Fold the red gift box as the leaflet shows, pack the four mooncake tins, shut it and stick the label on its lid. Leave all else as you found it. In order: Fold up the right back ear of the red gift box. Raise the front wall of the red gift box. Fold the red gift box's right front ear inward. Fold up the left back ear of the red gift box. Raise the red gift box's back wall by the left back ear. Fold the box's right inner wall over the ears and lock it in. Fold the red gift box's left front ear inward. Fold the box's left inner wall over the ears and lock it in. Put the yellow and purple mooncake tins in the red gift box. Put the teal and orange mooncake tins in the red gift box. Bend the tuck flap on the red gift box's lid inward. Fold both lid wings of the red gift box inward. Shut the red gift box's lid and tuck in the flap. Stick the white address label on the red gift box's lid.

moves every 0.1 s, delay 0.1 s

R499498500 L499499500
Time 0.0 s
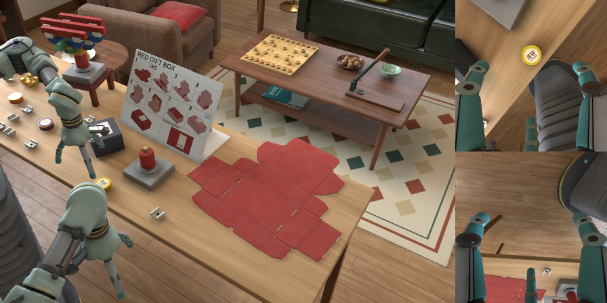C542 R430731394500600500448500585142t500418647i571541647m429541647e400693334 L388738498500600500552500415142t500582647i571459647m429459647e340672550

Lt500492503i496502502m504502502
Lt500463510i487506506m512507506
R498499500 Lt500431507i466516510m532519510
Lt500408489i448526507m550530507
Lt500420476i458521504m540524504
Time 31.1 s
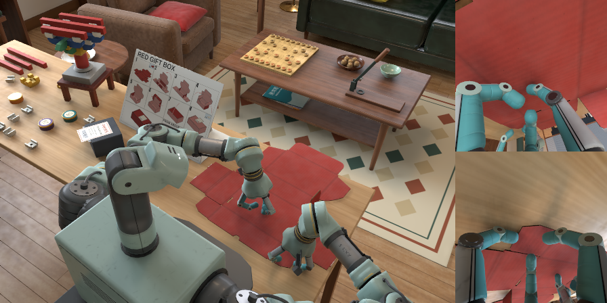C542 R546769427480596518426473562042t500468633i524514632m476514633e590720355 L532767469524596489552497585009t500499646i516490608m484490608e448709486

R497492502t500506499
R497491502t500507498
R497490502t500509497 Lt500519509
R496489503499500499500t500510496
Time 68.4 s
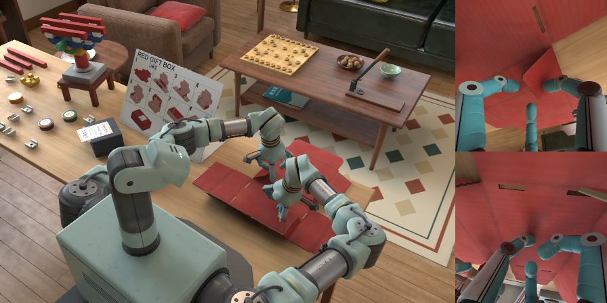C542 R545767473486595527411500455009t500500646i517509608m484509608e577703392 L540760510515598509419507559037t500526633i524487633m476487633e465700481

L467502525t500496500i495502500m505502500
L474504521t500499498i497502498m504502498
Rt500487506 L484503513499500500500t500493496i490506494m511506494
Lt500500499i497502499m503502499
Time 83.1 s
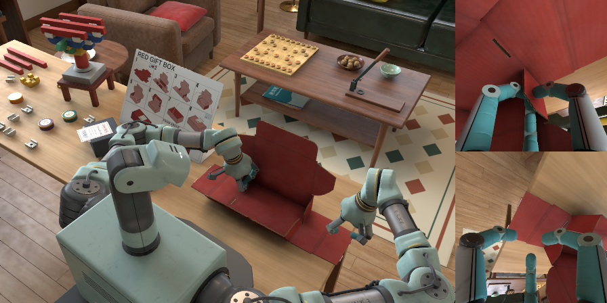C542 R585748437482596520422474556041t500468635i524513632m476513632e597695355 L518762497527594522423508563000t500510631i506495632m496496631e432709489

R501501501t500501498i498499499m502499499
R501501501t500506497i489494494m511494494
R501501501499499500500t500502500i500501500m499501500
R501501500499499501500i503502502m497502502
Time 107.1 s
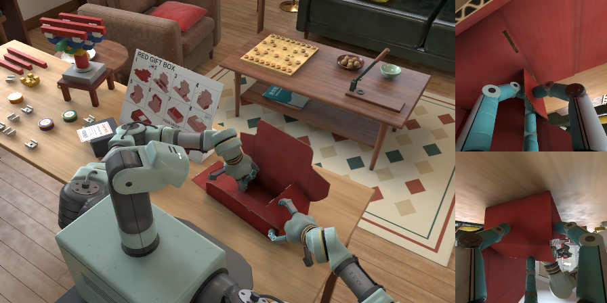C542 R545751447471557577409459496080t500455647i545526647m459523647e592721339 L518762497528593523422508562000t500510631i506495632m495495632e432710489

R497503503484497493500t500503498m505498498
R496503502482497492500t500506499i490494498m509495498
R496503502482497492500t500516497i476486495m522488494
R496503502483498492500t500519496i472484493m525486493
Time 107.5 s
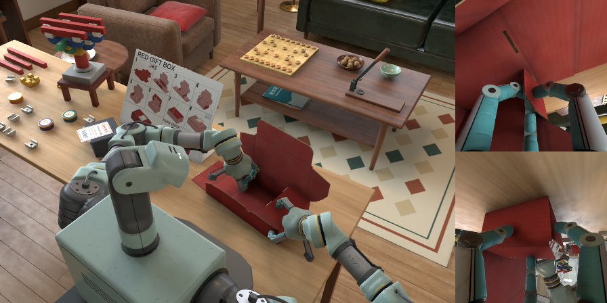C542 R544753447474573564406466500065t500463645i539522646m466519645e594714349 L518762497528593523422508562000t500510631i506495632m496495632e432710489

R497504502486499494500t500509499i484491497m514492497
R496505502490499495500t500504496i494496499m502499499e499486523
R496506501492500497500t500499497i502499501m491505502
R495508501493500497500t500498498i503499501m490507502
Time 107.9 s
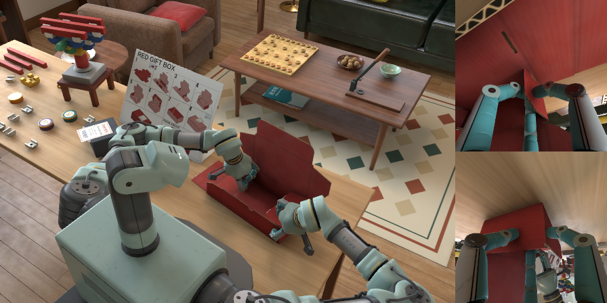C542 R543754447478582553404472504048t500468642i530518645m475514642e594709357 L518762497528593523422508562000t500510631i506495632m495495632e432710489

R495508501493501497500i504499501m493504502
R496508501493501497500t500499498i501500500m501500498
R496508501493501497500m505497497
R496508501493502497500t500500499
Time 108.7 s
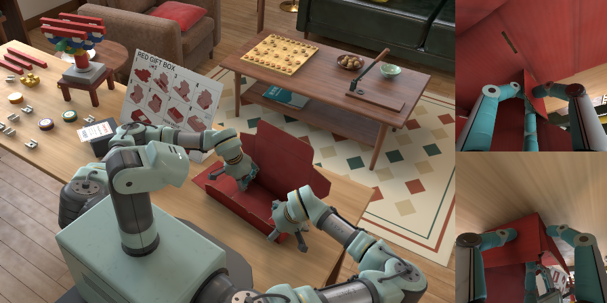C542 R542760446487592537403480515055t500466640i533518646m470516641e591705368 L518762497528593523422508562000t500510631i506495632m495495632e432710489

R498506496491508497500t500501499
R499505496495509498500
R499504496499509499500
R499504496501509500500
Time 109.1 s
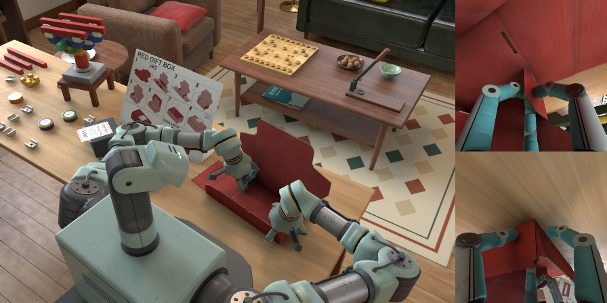C542 R541762445493595531405485526053t500467639i531518646m470517641e590704372 L518762497528593523422508563000t500510631i506495632m495495632e432710489

R499503495503511501500
R499502495505513501500
R499502495506515501500m503499499
R499502495506515501500t500501499i498499499m504497498
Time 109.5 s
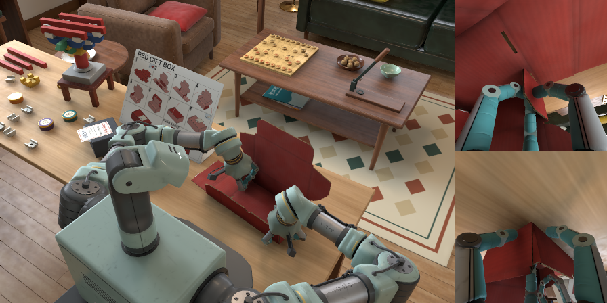C542 R541763444497593536409482539054t500467639i531518646m469519641e590707370 L518762497528593523422508563000t500510631i506495632m495495632e432710489

R499502496504511501500t500502499i497498499m505496498
R499502497502506500500t500503499i496498499m506495498
R500501499t500503499i496497499m507494497
R500501499t500503499i496497499m508494497
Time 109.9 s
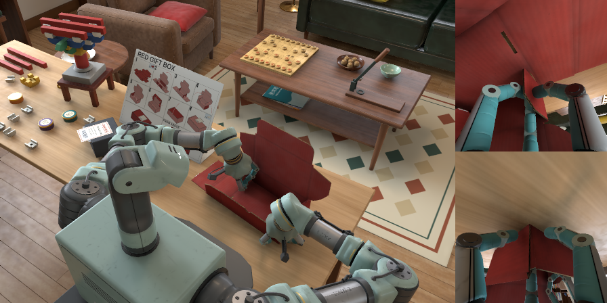C542 R541763443500592540414480546049t500469638i528516645m470519641e589709369 L518762497528593523422508563000t500510631i506495632m495495632e432710489

R500501499500500500500i496497499m509493497
Rt500502499i496498499m509493497
Rt500503499i496498499m510492496
Rt500503499i496498499m510492496
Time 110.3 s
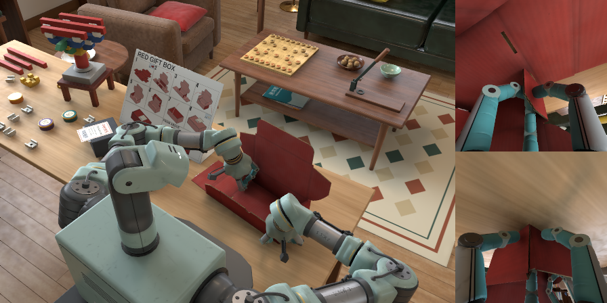C542 R541763443501591540414480546043t500472637i523513643m472518641e589710369 L518762497528593523422508563000t500510631i506495632m495495632e432710489

R501501498i496498498m511492495
Rt500502499i496498499m511492495
Rt500502499i496498499m511491495
Rt500503498i496498498m512491494
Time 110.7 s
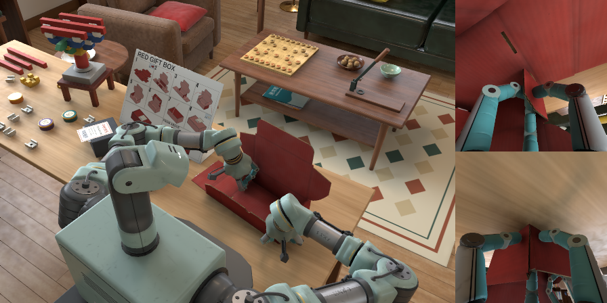C542 R541764443501591541414480546036t500475635i520511642m474518640e589710369 L518762497528593523422508563000t500510631i506495632m495495632e432710489

Ri496497498m512490494
Rt500502499i495497498m513490493
R501501498t500506495i490495483m517487481
R501501498t500509491i490494482m518487481
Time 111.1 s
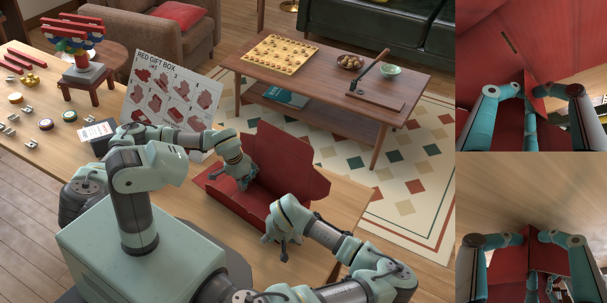C542 R541764443500591541414480546029t500478633i517509639m479516637e589710369 L518762497528593523422508563000t500510631i506495632m495495632e432710489

Rt500511491i489494481m518486482
Rt500514491i492497490m513486489
Ri493498495m512485491
Rt500515492m512484490
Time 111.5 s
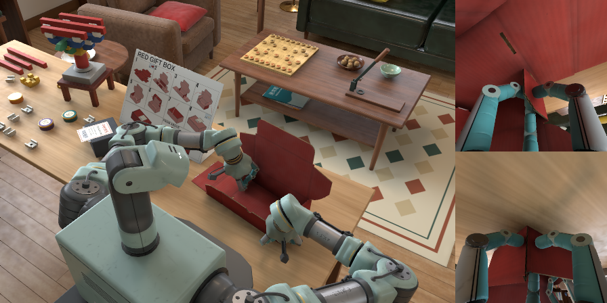C542 R541764443501592540414480547024t500479631i515508629m484516631e589710369 L518762497528593523422508563000t500510631i506495632m495495632e432710489

Rt500515491i493496496m513483489
Rt500515490m513482488
hold
R500498499t500516488i492495495m514481486
hold
Rt500517487i491495495m515480485
R500497499t500518486m515480484
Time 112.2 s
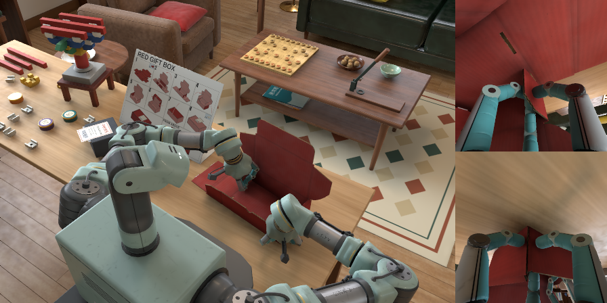C542 R541764443500592540414480546024t500480632i515508629m484516632e589710369 L518762497528593523422508563000t500510631i506495632m495495632e432710489

hold
hold
R500497499t500518485i492495496
hold
R501497499
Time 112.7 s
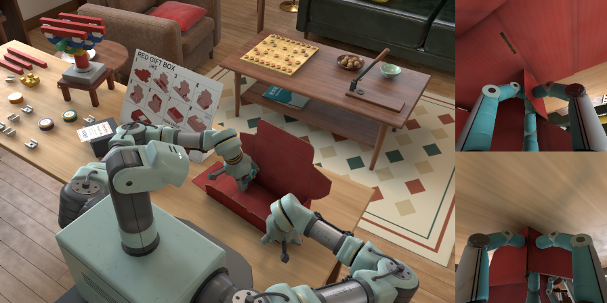C542 R541763443500592540414480546023t500480631i515509630m484516632e589710369 L518762497528593523422508563000t500510631i506495632m495495632e432710489

Rt500518484i493495497m514479484
hold
hold
R500499500 L499508500i481512480m519513480
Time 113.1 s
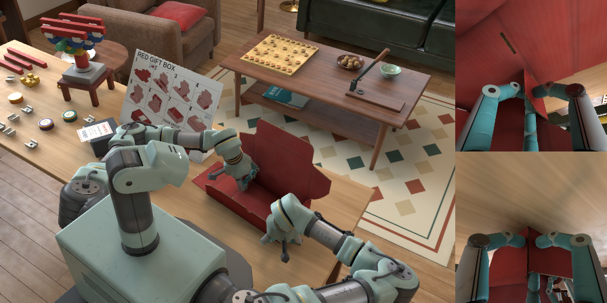C542 R541763443500592540414480546023t500481630i515508630m484517632e590709369 L518762497528593523422508563000t500510631i506495632m495495632e432710489

R500500500t500517484i494497498m514478483 L499507500t500491494i488508488m512509488
R500502500 L498506499t500501499i501501497m498501497
R500502500 L498505499t500506502i508496501m490496501
L498503499t500507503i509496502
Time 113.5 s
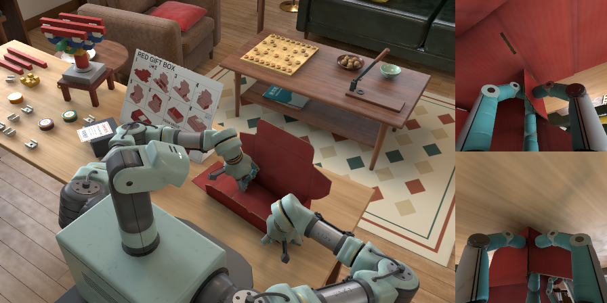C542 R541764443500592540414480546022t500482630i515507631m484516632e589710369 L518763497527594522422508562004t500512631i508495630m493495630e432710489

Lt500507503m492496503
L499496499t500503501
Rt500517484i494498498m514477483 L499495498t500503499i504498500m496498500
L498494497t500504499i505497500m495498500
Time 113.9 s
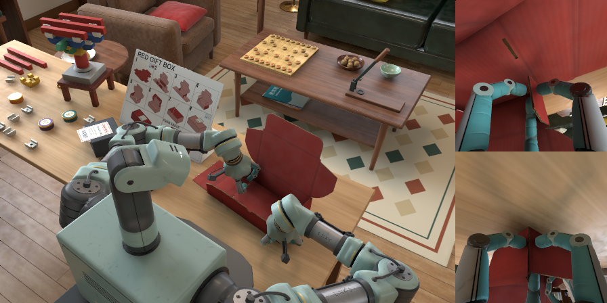C542 R541764443500592540414480546022t500482629i515508631m484516632e590710369 L518763497527594522422508562019t500518633i515491633m485491633e431710489

L496493496i504498500m496498500
L495492494
L495488494t500503500i503499500m497498500
L494475493t500506500i506497500m494497500
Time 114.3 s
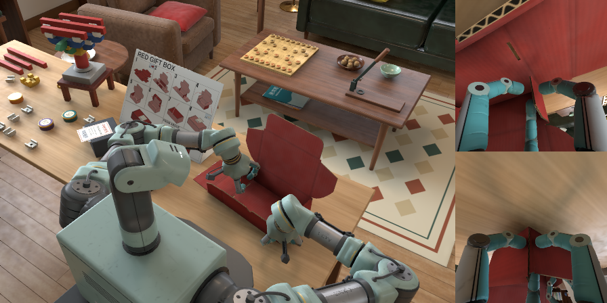C542 R541764443500592540414480546022t500482629i515508631m484516632e589710369 L516760496527594522422508562028t500522632i519489633m481489633e430709489

Rt500517483m514476482 L494462491
L497459485m496498500
L502464479
L505471475
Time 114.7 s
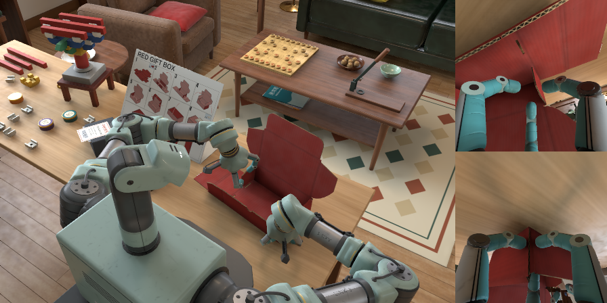C542 R541764443500592540414480546022t500483628i514508631m484516632e590710368 L515748492528594522422508562039t500528632i524486633m476486633e430702491

L506474475
L504482482
hold
hold
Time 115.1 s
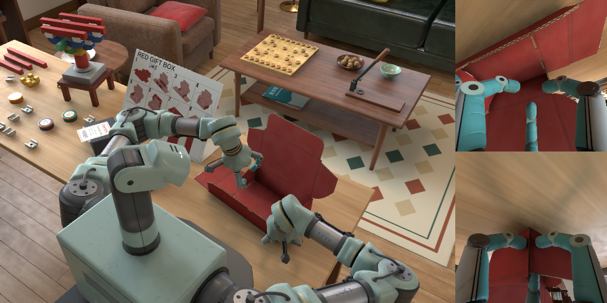C542 R541764443500592540414480546022t500483628i514508631m484516632e589710368 L517742485527594522422508562039t500528632i524486633m476486633e434698491

hold
Rt500516484i494498498m513475481
hold
hold
R500499498
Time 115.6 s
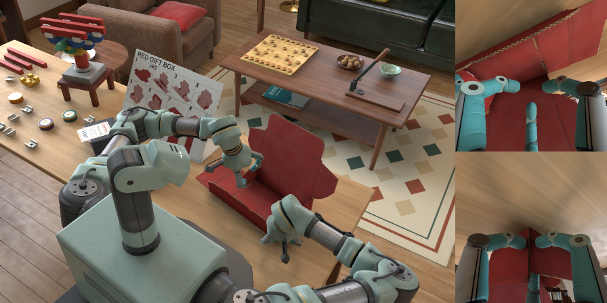C542 R541764443500592540414480546021t500483628i514508631m484516632e589710368 L517742485527594522422508562039t500528632i524486633m476486633e434698491

hold
hold
hold
Lt500500501
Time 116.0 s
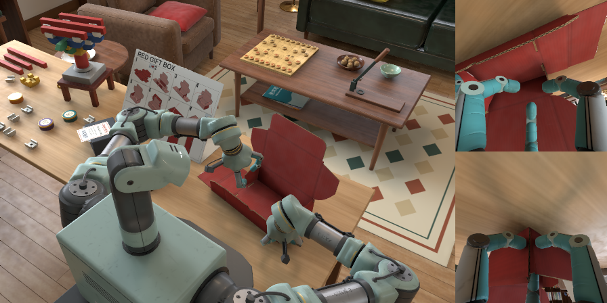C542 R541764443500592540414480546021t500483628i514509631m483516632e590710368 L517742485527594522422508562039t500528632i524486633m476486633e434698491

Lt500494504i496502503m504502503
Lt500475508i494501514m505503515
Lt500457506i490501520m508505521
Lt500447494i492500518m506504518
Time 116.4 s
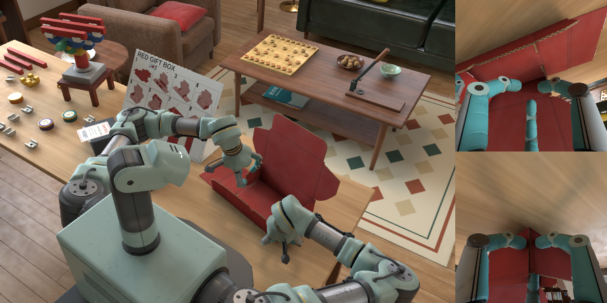C542 R541764443500592540414480546021t500483628i513509631m483515632e590710368 L517742485527594522422508562022t500506642i521486646m478487647e434698491

Lt500460489i491502509m507505508
hold
Lt500495496i496502499m503502499
Lt500503502i496503496m503502496
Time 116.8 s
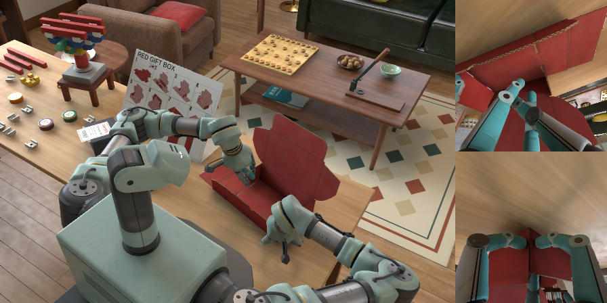C542 R541764443500592540414480546021t500483628i513509631m483515632e590710368 L517742485527594522422508562030t500467631i513487655m484492655e434698491

Lt500513509i497504485m505502485
Lt500521512i501504467m503501468
Rt500516485i496497498m514475479 Lt500529514i504502459m499498460
Li508498468m493496468
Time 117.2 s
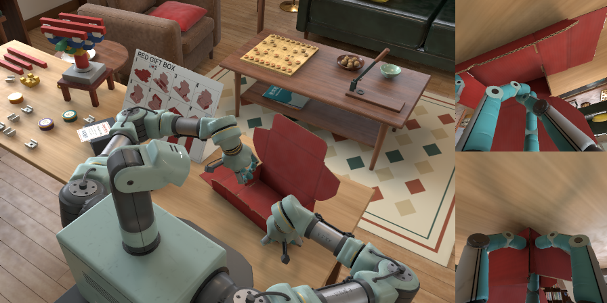C542 R541764443500592540414480546021t500483628i513509631m483515632e590710368 L517742485527594522422508562014t500481638i512495628m488496629e434698491

Lt500517508i504496481m496495480
Rt500515486 Lt500507502i503497496
Lt500502500i502498498m498498498
L500498498500501500500t500502500m499499499
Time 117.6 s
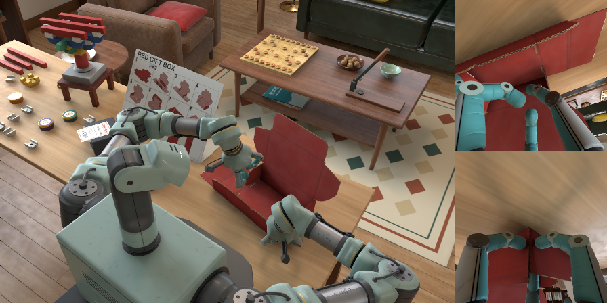C542 R541764443500592540414480546021t500482628i513508631m483515632e590710368 L517742485527594522422508562009t500499647i516491610m484491609e434698491

L503498495501508500500t500501500
L507497492502516500500
L509496489503522501500
L510496488504523501500
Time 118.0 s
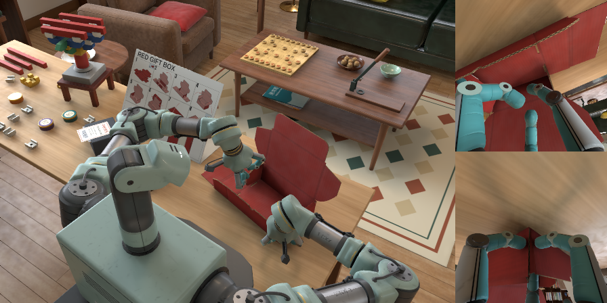C542 R541764443500592540414480546021t500482628i513508631m483514632e590710368 L519741483530593520432507573009t500500647i516490609m484491608e435697491

L510496488504524501500
L511496488504524501500
L511495489504524501500
L510495489504524501500
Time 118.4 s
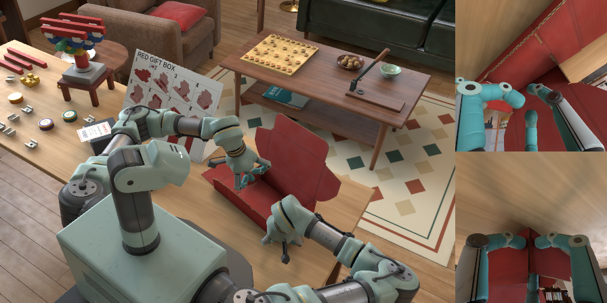C542 R541764443500592540414480546021t500482628i513508631m483514632e590710368 L523740479534593515455502589009t500500647i516490609m484491608e437696491

L510496488503524500500
L510496488503524500500
L510496488503523500500
L510496489504523501500
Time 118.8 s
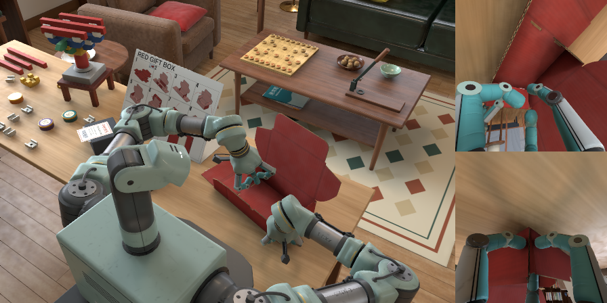C542 R541764443500592540414480546021t500482628i513508631m483514632e590710368 L526739475537593509482498598009t500500647i516490609m484491608e439695491

R500498499i498497498 L510496489504524501500
L512496488504524501500
L516498487505522500500
Rt500513491i500499499m512479484 L522501487507520499500
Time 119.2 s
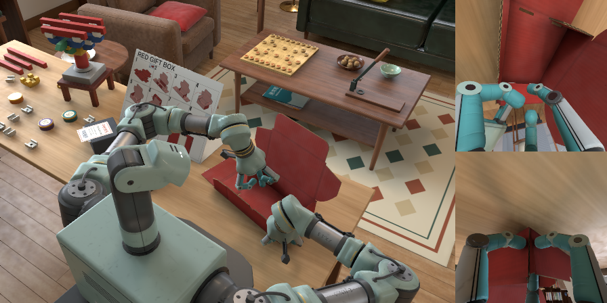C542 R541764443500592540414480546021t500482628i513508631m483514632e590710368 L531739471537593503510493599009t500500647i516490609m484491608e442693490

Rt500511493i502500500m510481487 L526503486508519498500
Rt500512492m510481486 L528504486509519497500
Rt500511493i495497492m509482489 L528504486509518497500
Rt500507497i498500495m506486493 L528504486509518497500
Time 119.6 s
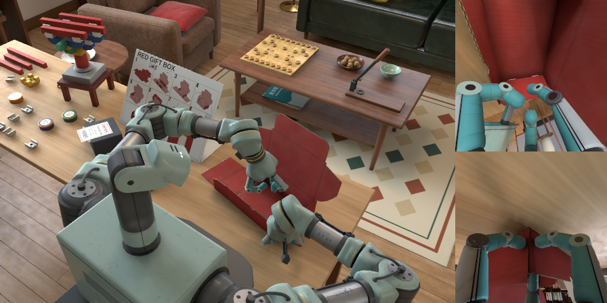C542 R542764443500592540414480546021t500482628i514507630m483515632e590710368 L540740466540591503532483593009t500500647i516490609m484491608e450693488

Rt500506498i500501498m505487494 L528503486509518498500
Rt500508496m507485491 L528503486509519498500
Rt500510494i497499498m510484489 L528504486509519498500
Rt500512493i495497496m512483487 L526504487508518497500
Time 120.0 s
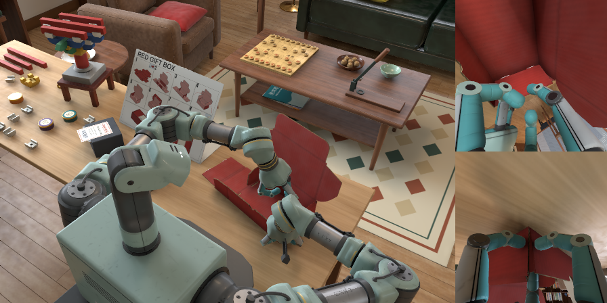C542 R542764442500592540414480546021t500481629i513507627m482514633e590710368 L550742462543590503551472582009t500500647i516490609m484491608e459693485

Rt500513492i493496494m514482485 L518502491505512498500
Rt500514491i492496494m516481483 L508500495503506499500
Rt500515491i491495493m517480482
Rm516481482
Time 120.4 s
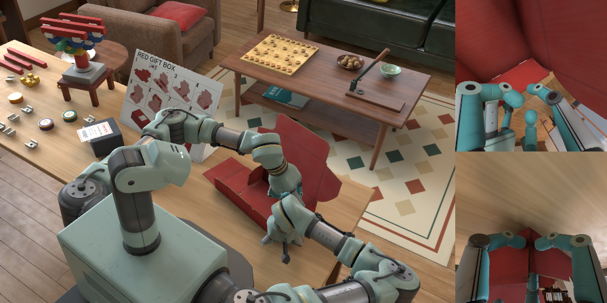C542 R542764442501592540414480546020t500482629i512508627m483514633e590710368 L555743460545589503559468574009t500500647i516490609m484491608e463693483

Rt500514491i491494492
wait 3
Ri490493491m516481483
hold
hold
L503501497500504500500
Rt500513492i490492490m516482484 L508503494499509499500
